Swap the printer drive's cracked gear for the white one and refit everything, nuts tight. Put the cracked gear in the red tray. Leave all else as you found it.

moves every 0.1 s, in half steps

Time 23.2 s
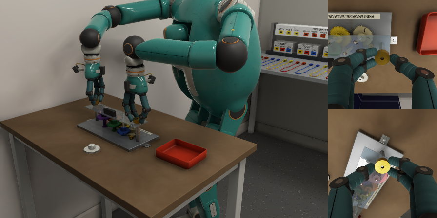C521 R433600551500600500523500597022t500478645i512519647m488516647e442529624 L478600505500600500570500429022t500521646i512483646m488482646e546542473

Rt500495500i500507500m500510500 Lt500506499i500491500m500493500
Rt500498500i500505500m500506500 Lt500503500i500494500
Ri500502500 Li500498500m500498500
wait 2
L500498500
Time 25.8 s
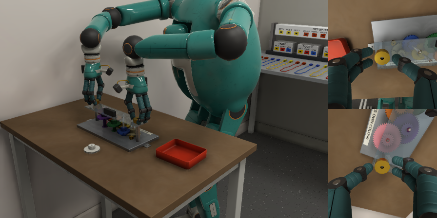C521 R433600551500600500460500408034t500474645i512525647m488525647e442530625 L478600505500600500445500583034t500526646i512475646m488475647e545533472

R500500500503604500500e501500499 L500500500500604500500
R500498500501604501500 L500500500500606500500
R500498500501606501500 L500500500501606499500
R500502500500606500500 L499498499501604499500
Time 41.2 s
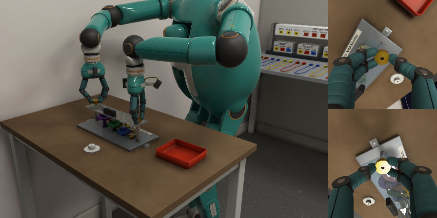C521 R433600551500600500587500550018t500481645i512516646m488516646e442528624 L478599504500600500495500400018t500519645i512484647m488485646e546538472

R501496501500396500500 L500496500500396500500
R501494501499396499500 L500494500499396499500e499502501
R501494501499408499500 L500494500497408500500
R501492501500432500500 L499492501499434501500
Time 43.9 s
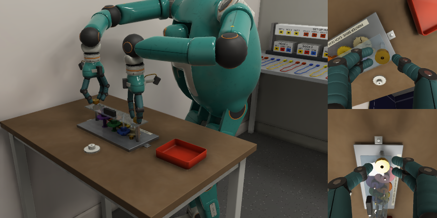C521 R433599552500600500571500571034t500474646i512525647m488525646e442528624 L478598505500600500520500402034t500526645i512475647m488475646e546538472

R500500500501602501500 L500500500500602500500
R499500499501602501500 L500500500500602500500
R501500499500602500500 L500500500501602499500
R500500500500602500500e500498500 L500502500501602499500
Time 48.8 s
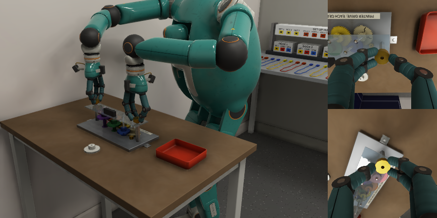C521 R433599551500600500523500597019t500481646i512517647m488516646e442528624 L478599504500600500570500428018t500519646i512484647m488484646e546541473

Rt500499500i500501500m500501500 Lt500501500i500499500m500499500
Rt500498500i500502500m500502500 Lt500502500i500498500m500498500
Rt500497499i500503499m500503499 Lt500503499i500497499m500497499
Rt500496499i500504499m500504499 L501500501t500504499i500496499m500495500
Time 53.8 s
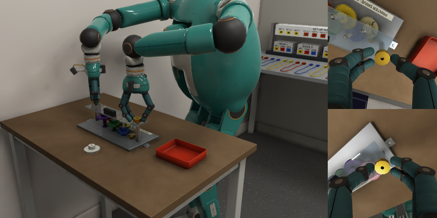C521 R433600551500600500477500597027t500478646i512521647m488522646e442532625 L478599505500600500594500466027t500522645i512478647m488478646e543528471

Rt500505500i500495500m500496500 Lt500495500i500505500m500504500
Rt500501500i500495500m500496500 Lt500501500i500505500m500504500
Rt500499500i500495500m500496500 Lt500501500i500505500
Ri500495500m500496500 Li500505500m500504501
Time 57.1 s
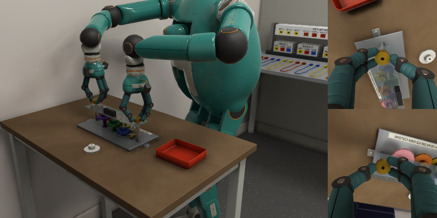C521 R433599552500600500593500464018t500481645i512516646m488517646e442529625 L478599504500600500419500441019t500521645i512485647m488485646e545535472

R500500500499394499500e499494499 L500500500497396500500
R501500499500396500500 L500500500497396500500
R501498499500396500500 L500498500500394500500
R501498501499396499500 L500498500500394500500
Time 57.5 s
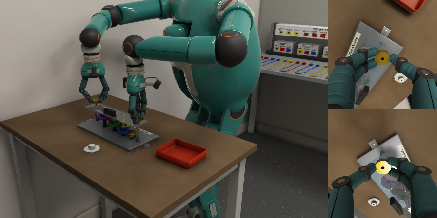C521 R433599551500600500591500541018t500481645i512516646m488517646e442528624 L478599505500600500485500401019t500521645i512485647m488485646e545538472

R501498501499396499500e499494501 L500496500500396500500
R501496501500396500500 L500496500499396501500
R501494501500408500500 L500496500499410501500
R501496501500432500500 L500496500500434500500
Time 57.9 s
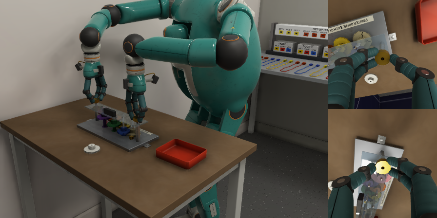C521 R433599551500600500539500592018t500481645i512516646m488517646e442527624 L478598504500600500556500417019t500521645i512485647m488485646e546540473

R501498501500460500500 L500496500499460499500
R500498500500484500500 L500498500499482499500
L500500500500496500500
hold
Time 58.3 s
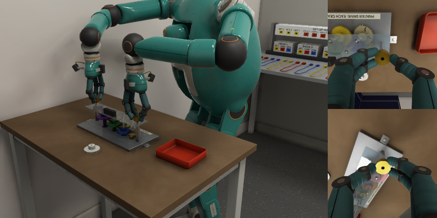C521 R433598551500600500522500598018t500481645i512516646m488517646e442528624 L478598505500600500570500429019t500521645i512485647m488485646e545541473

hold
R501492501500502500500 L500492500500504500500
R501484501500504500500 L500484500500508500500
R500478500500506500500 L500480500500516500500
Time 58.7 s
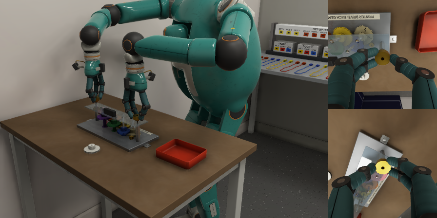C521 R433597551500600500524500597018t500481645i512516646m488518646e442527624 L478596504500600500568500426019t500521645i512485647m488485646e546540473

R497480505500510500500 L501480501500524500500
R484488533500512500500 L505484506500526500500
R469500565500510500500e475490562 L511490512500526500500
R462516580500510500500e476498575 L521498524500526500500
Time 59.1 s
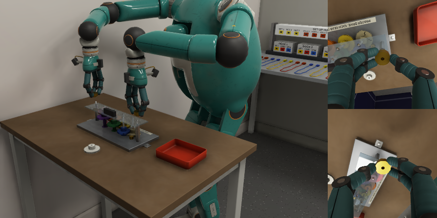C521 R430594558500600500531500595018t500481645i512516646m488518646e438525632 L479593506500600500553500415019t500521645i512485647m488485646e546538472

R466530576500512500500e482510570 L531506534500526500500
R480546547500512497500e492522539 L540518542501526499500
R494552514501510499500 L544528546501526499500
R499554499500510500500 L545538548500526500500e511514501
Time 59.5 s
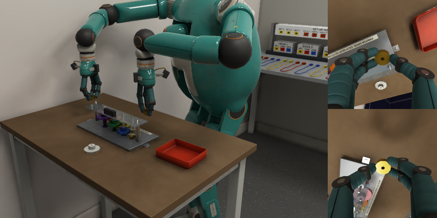C521 R425603569500600500539500592018t500481645i512516646m488518646e436528641 L487597514500600500535500406019t500521645i512485647m488485646e549539472

R501556499500510500500 L545546548500526500500
R500550500500510500500 L543552545501526499500
R500542500500510500500 L535556539501526499500
R500528500499508501500 L525556525500524500500
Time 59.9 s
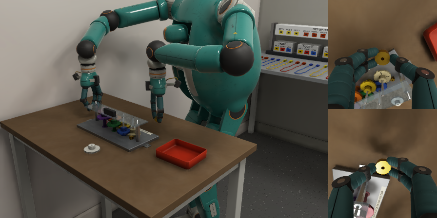C521 R425614569501600500546500589018t500481645i512516646m488518646e438535639 L496608524501600500516500401019t500521645i512485647m488485646e551545473

R500516500500506503500 L515550516501524501500
L507532507500518500500
R500500500500500500500 L503516503500512500500
L500506500
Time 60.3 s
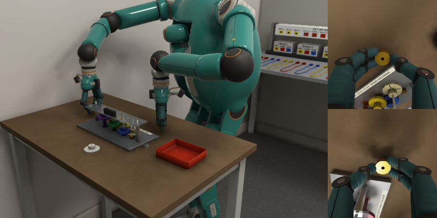C521 R425616569500600500548500588018t500481645i512516646m488518646e438536639 L498615526500600500502500400019t500521645i512485647m488485646e551549474

hold
hold
hold
R500510500 L500510500
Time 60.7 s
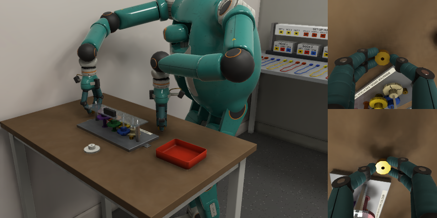C521 R425616569500600500548500588018t500481645i512516646m488518646e438536639 L498616526500600500501500400019t500521645i512485647m488485646e552549474

R500520500 L500520500
R501522499 L501520501
R501514499 L500514500
hold
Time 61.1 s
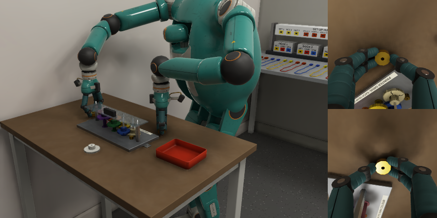C521 R425620569500600500548500588018t500481645i512516646m488518646e439538638 L498620526500600500502500400019t500521645i512485647m488485646e552551475

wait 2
R500502500 L500502500t500488496i500510496m500509497
Lt500496499i500504499m500503499
L500500500t500501500i500499500m500499500
Lt500502500i500498500m500498500
Lt500503500i500497500m500497500
Lt500504500i500496500m500496500
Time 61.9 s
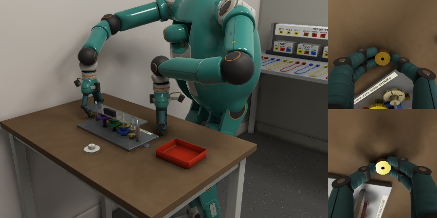C521 R425620569500600500548500588018t500481645i512516646m488518646e439539638 L498620526500600500501500400024t500523645i512483647m488482646e552551475

Lt500506500i500490500m500492500
Lt500503500i500492500
Lt500501500
Lt500499500i500498500
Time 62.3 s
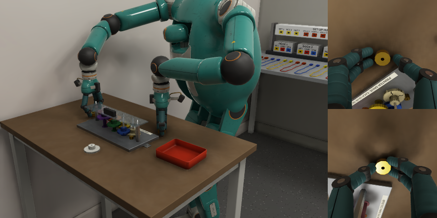C521 R425620569500600500548500588018t500481645i512516646m488518646e439538638 L498620526500600500502500400036t500528645i512474647m488475646e552551475

hold
Lt500499500
L500496500
L500484500500504500500
L499470499500508500500
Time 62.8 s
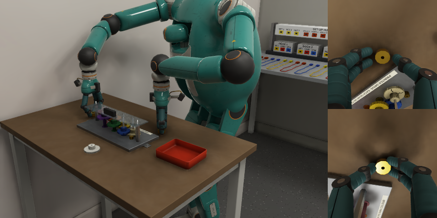C521 R425620569500600500548500588018t500481645i512516646m488518646e439538638 L498617526500600500499500400035t500527645i512474647m488474646e552551475

L499456499500516500500
L497448500500522500500
L489444499500526500500e481462493
L475444499500526500500
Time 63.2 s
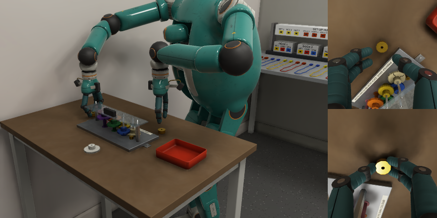C521 R425620569500600500548500588018t500481645i512516646m488518646e439538638 L497608526500600500485500401035t500527645i512474647m488474646e550544473

L451448499501526499500
L428454497501526499500
L410462495500526500500
L398470494500526500500
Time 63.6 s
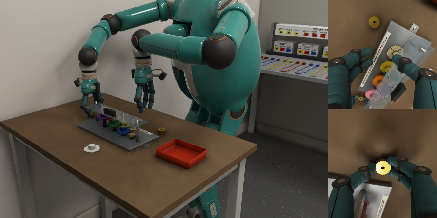C521 R425620569500600500548500588018t500481645i512516646m488518646e439538638 L480596525500600500464500407035t500527645i512474647m488474646e538540475

L394478496500526500500
Rm500488496 L396484494500526500500
L405490493500526500500
L420494494499524501500
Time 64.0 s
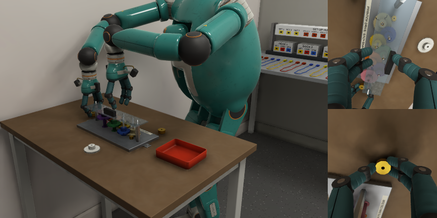C521 R425620569500600500548500588018t500481645i512516646m488517646e439538638 L458593524501600500446501416035t500527645i512474647m488474646e522539482

L444498497499524501500
L466500498501524501500
L485502498501520501500
L494502500499512501500
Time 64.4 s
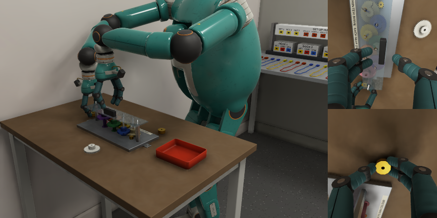C521 R425620569500600500548500588018t500481645i512516646m488517646e439538638 L452593524500600500433500425035t500527645i512474647m488474646e516538486

hold
hold
hold
L501518501500502500500
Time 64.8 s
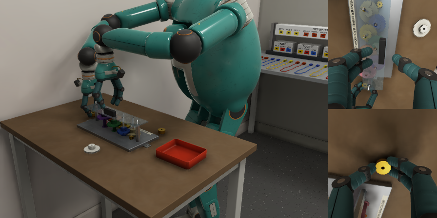C521 R425620569500600500548500588018t500481645i512516646m488517646e439538638 L451593524500600499433500426035t500527645i512474647m488474646e516538486

L501534501
L501534501500502500500
L500524500
L500514500
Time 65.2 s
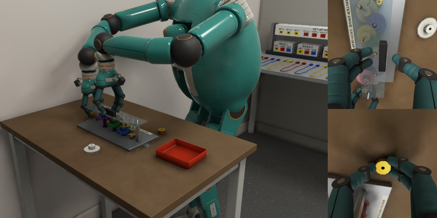C521 R425620569500600500548500588018t500481645i512516646m488517646e439538638 L452600524500600500432500427035t500527645i512474647m488474646e516541487

hold
hold
Rt500512496i500492497m500491497 Lt500496500i500505500m500504500
Rt500504499i500497499m500497499 Lt500495500i500506499
Rt500499500i500501500m500501500 Lm500504500
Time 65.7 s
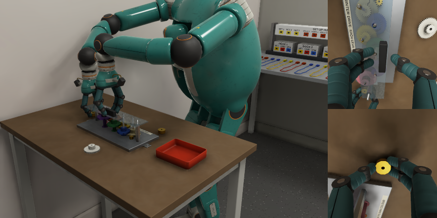C521 R425620569500600500548500588020t500481645i512517646m488518646e439538638 L452600524500600499432500427028t500523645i512478647m488477646e517541487

Rt500498500i500502500m500502500 Lt500495500i500505500m500504500
Rt500497500i500503500m500503500 Lt500495500i500504500m500504500
Rt500496500i500504500m500504500 Lt500495500i500504500m500504500
Rt500494500i500508500m500507500 Lt500495500i500505500m500504500
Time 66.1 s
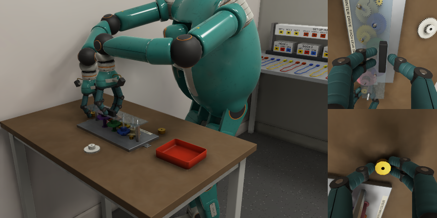C521 R425620569500600500548500588027t500477646i512520646m488522646e439539638 L452600524500600500432500427018t500518645i512483646m488482646e517541487

Rm500504500 Lt500495500i500505500m500504500
Ri500504500 Lt500495500i500504500m500504500
Rt500499500 Lt500495500i500505500m500504500
Lt500501500i500501500m500504500
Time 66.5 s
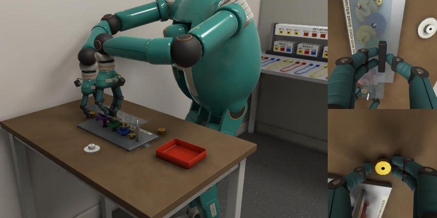C521 R425620569500600500548500588035t500473646i512525646m488525646e439539638 L452600524500600499432500427011t500514646i512486647m488485646e517541487

Lt500501500m500504501
Lt500494498i500504498m500502499
Lt500485494i500510496m500507497
Lt500478490i500515494m500512494
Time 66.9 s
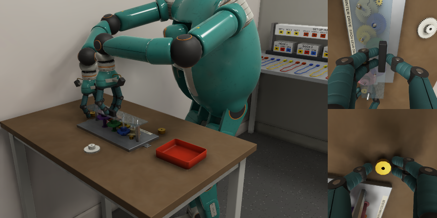C521 R425620569500600500548500588035t500473646i512525646m488525646e439539638 L452600524500600499432500427009t500513645i512487646m488487646e517541487

Lt500478489i500517493m500515493
R500496500 L500498500
R500474500500502500500 L500488500
R499446501500504500500 L500476500
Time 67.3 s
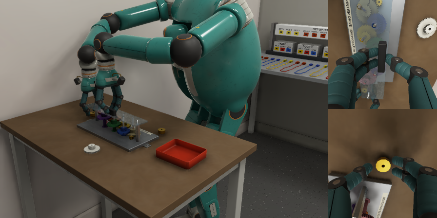C521 R425616569500600500549500587035t500473646i512525646m488525646e438537639 L452598524500600499432500427008t500512645i512487646m488487646e516541486

R500426500500506500500 L500466500
R501418499500510500500e490450507 L501466499
R509420489501512499500 L503470492
R518430476501512499500 L508478479
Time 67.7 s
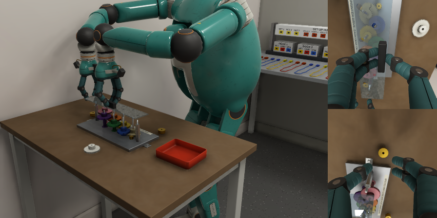C521 R426599567500600500555500583035t500473646i512525646m488525646e436527640 L452592523500600499432499427008t500512645i512487646m488487646e517538485

R538454450500510500500 L518488457
R554476428500510500500 L526494433
R561496418501512499500 L533500417
R558508421500512500500e533504423 L535502410
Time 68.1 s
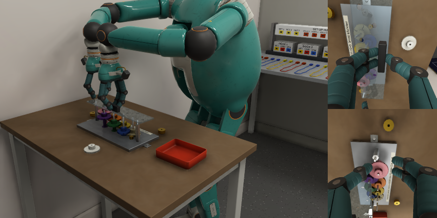C521 R438595552501600500562499579035t500473646i512525646m488525646e440526628 L458591508500600500432500427008t500512645i512487646m488487646e525535479

R542516441500510500500 L538510407501498499500
R525516465500510500500 L538516407
R511516485500508500500 L538526407500500500500
R504510496499506501500 L538532407
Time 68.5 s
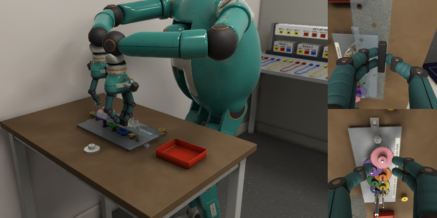C521 R442598545500600500567500574035t500473646i512525646m488525646e445527618 L466595487500600500432500427008t500512645i512487646m488487646e538533473

L539538406
R500500500500500500500 L538542407
L534544416
L530546428
